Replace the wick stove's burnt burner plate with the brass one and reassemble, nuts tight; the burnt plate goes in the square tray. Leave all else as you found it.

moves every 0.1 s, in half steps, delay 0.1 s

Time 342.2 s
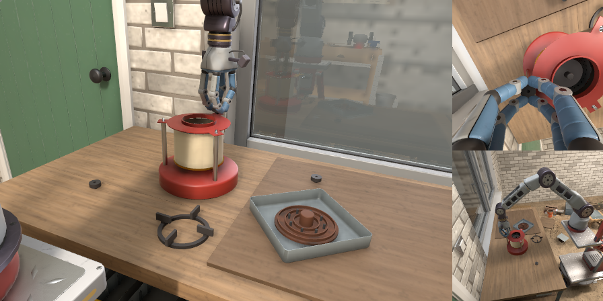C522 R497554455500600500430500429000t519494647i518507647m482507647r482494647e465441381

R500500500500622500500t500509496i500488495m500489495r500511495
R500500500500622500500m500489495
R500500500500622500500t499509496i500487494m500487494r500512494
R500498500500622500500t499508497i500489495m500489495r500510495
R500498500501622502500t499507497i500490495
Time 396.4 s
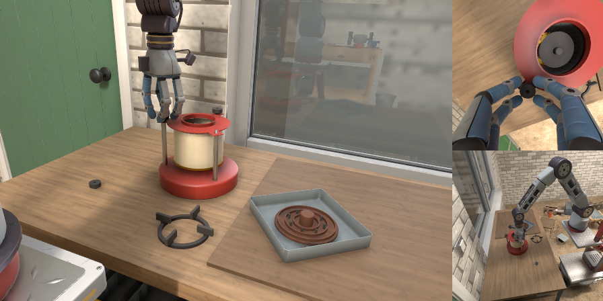C522 R465554437500600500573500432018t519483647i518517646m482517647r482483647e448426370

R500500500500386500500i500499500
R500500500500386500500
R500500500500388500500
R500500500500388500500
R500500500500386500500
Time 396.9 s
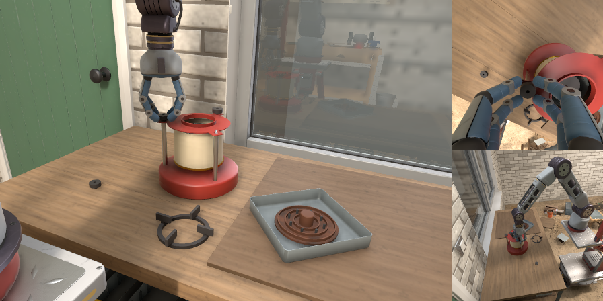C522 R465554437500600499596500529017t519484647i518517646m482517647r482484647e448426370

R500500500500386500500
R500500500500386500500
R500500500500388500500
R500500500500388500500
R500500500500386500500
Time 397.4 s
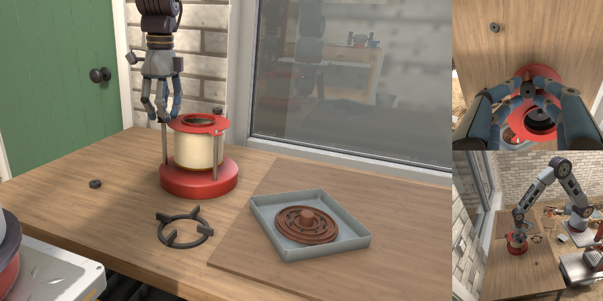C522 R465554437500600500524500597017t519484647i518517646m482517647r482484647e448426370

R500500500500386500500
R500500500500386500500t500502500i500499500m500498500r500502500
R500500500500386500500t500505500i500496500m500495500r500505500
R500500500500388500500t500505500r500505500
R500500500500388500500t500505500i500496500m500495500r500506500
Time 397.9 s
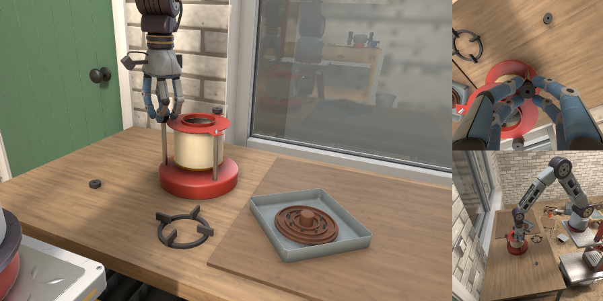C522 R465554437500600500428500569012t519487647i518515646m482514647r482486647e448426370

R500500500500394500500t500505500i500496500m500495500r500506500
R500500500500432500500t500505500i500496500m500495500r500506500
Rt500505500i500496501m500495500r500503500
R500500500500496500500i500496500m500501500r500501499
Rt499502499i500499499m500498499r500504498
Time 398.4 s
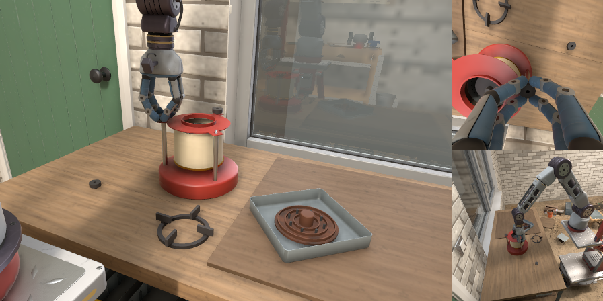C522 R465554437500600500401500516001t519493647i518510647m482509647r482491648e448426370

Rt499505497i500494497m500492497r500509496
R500500500500508500500t499507496i500491495m500488495r500513494
R500500500500544500500i500491496r500512495
R500500500500582500500
R500498500500602500500i500492497r500511496
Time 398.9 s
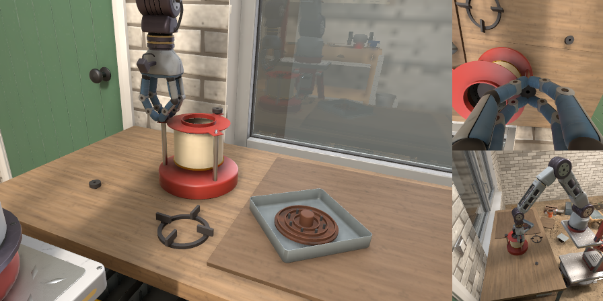C522 R465554437500600500407500536000t519495646i518508646m482506646r482494646e448426370

R500498500500606500500t500507497i500491496m500490495r500512495
R500498500500606500500i500490495m500488494r500513494
R498498501500606500500t500508496i500489495
R498498501500606500500
R500498500500606500500
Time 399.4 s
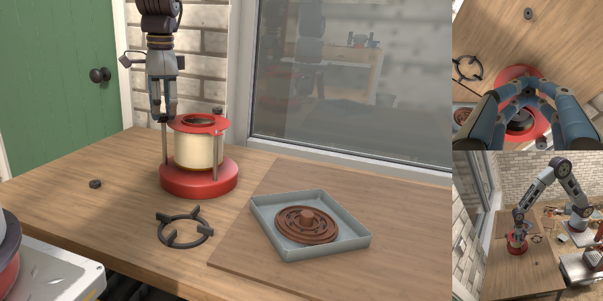C522 R465554437500600500477500597000t519496645i518506645m482506646r482495646e448426370

R500498500500606500500
R500498500501606502500
R500498500501606502500
R500498500500606500500
R500498500500606500500
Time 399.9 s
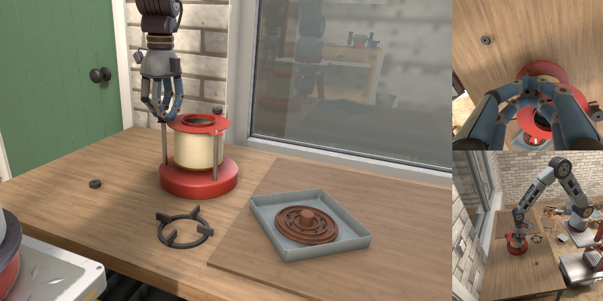C522 R465555437500600500567500574000t519498645i518504644m482506646r482495646e448426370

R499498498500606500500
R500498500501606502500
R500498500501606502500
R500498500500606500500
R500498500500598500500
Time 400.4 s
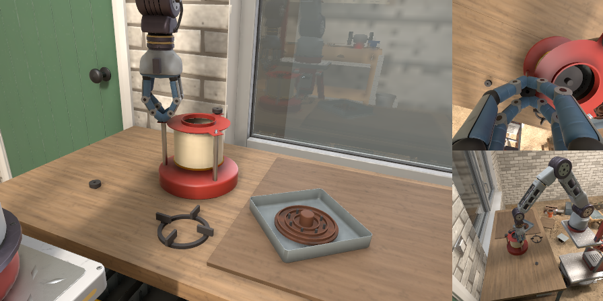C522 R465554436500600500599500487000t519495646i518504644m482506646r482499645e448426370

R500498500500564500500
hold
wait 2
Rt499509496i500495498m500487494r500504498
Rt499502498i500502500m500495497r500496500
Rt499495499i500510502m500504499r500487502
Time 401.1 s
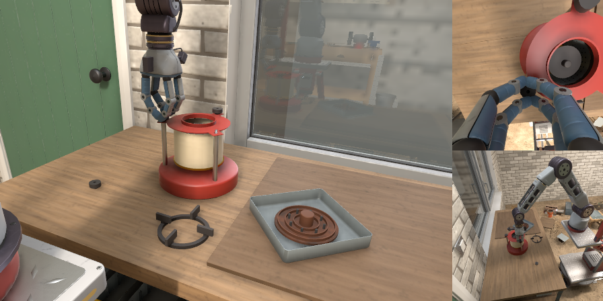C522 R465554437500600500588500452000t519493647i518503644m482509647r482501644e448426370

Rt500492500i500513503m500507500r500483503
Rt500494500i500515504m500508501r500481504
Ri500516504r500481505
Ri500515504m500502500r500482505
Ri500504501r500495502
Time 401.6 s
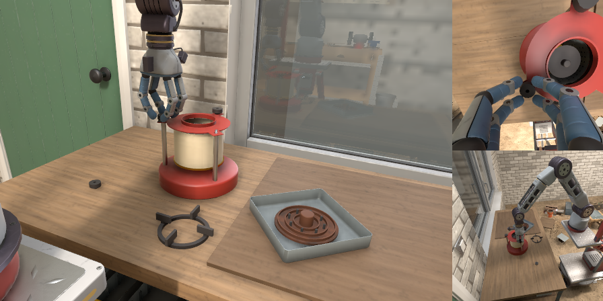C522 R465554436500600500587500451016t519485647i518516647m482516647r482483646e448425370

R500500500i500498500r500503500
hold
hold
Rr500502499
hold
R500490500
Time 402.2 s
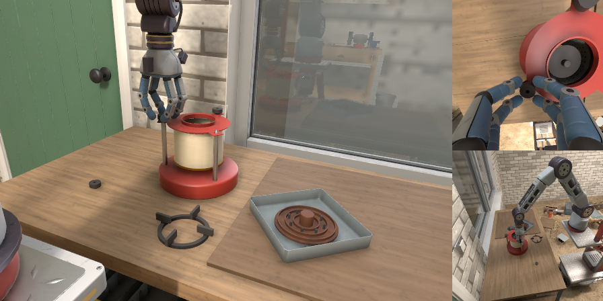C522 R465554436500600500587500451016t519484646i518517647m482516646r482484647e448426370

R500470500
R493452498500492500500
R484444493500478500500
R466454486500458500500t500496500i500503499m500504500r500496500
R447476479500434500500t500493500i500507499m500507500r500493500
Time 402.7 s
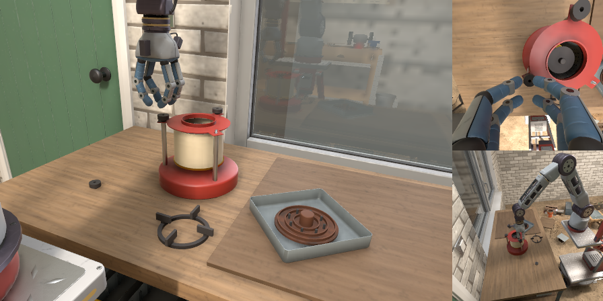C522 R462544435500600500592500461016t519484646i518516647m482516646r482484646e446422365

R436494475500420500500t500490500i500510500m500510500r500490500
R437500476500420500500t500492500m500508500r500492500
R445510480500430500500
R458528483498444501500
R462554485498450501500
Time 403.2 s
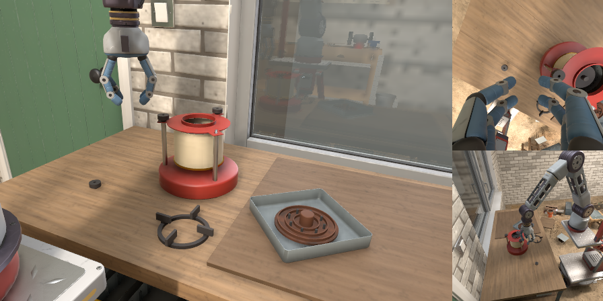C522 R447544430500600501596500527036t519473647i518526647m482526646r482474646e439417360

R458582483500446500500
R451602481500440500500
R448608480500436500500
R451604481500436500500
R456592481500444500500
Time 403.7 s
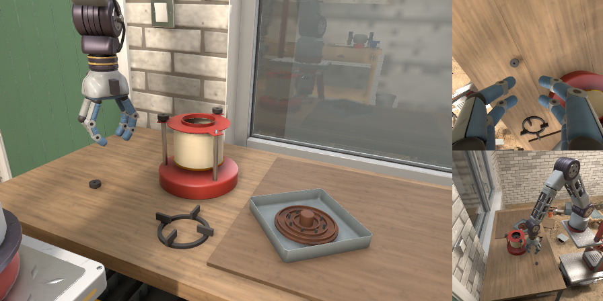C522 R435568425500600500569500572037t519473647i518526647m482526646r482473646e434425371

R466572486500456500500
R475550492501470502500
R486528496501482502500
hold
R499502498
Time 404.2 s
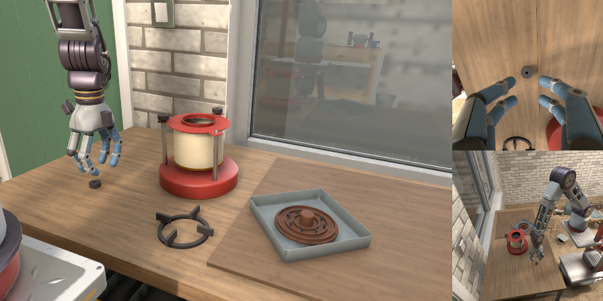C522 R428582422500600500544500590037t519473647i518526647m482526646r482473646e429434381

hold
hold
hold
R500512500
R500528500
R500544500
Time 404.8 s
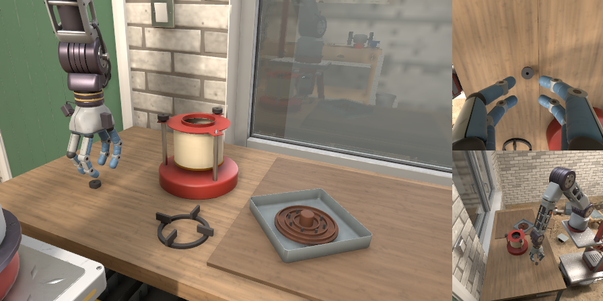C522 R428584422500600500544500590037t519473647i518526647m482526646r482473646e429435382

R500550500
R500544500
R500532500
R500516500
hold
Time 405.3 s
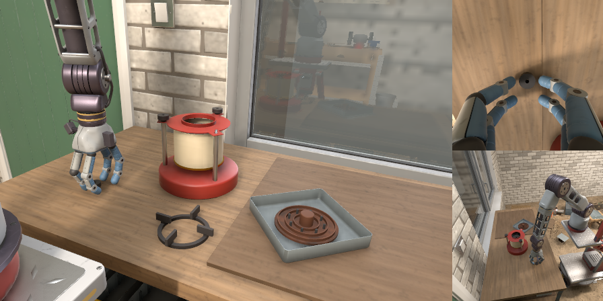C522 R428595422500600500544501590037t519473647i518526647m482526646r482473646e429443389

hold
Rt500502500i500498500m500499500r500501500
Rt500505500i500494500m500495500r500505500
Rt500508500i500491500m500492500r500508500
Rt500510500i500489500m500489500r500511500
Rt500505500i500495500m500496500r500505500
Rt500499500i500500499m500495500r500505500
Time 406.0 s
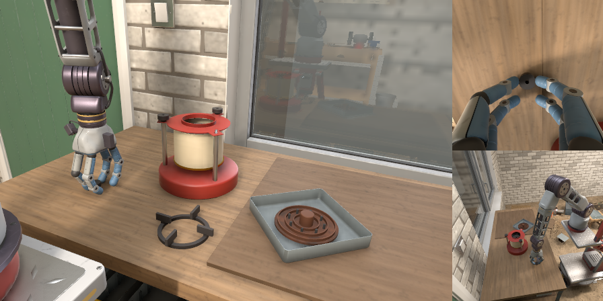C522 R428595422500600500544500590023t519480647i518519647m482520646r482480646e429443389

Rt500503499i500495498m500498499r500502499
Rt500507497i500489496m500493497r500507497
Rt500512496i500485495m500489496r500511496
Ri500484495m500490496r500510496
hold
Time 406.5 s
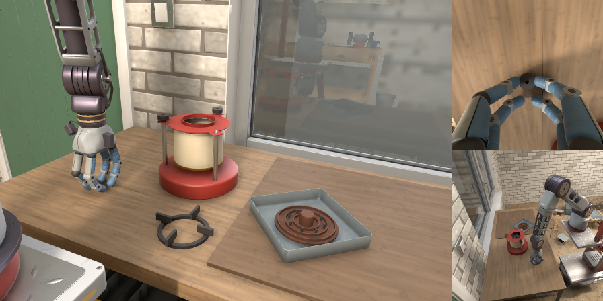C522 R428595422500600500544500590021t519481647i518518647m482511644r482489644e429443389

Rm500497499
hold
hold
R500484500
R500468500
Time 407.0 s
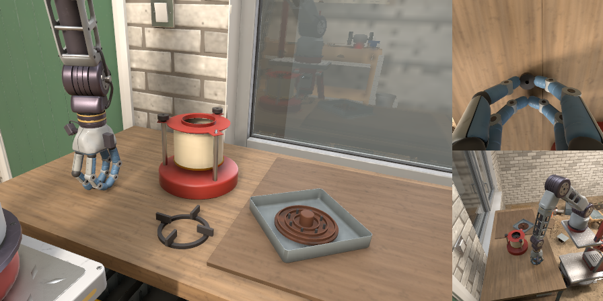C522 R428595422500600500544500590021t519481647i518518647m482507643r482493642e429443389

R499458498
R500462500
R500474500
hold
hold
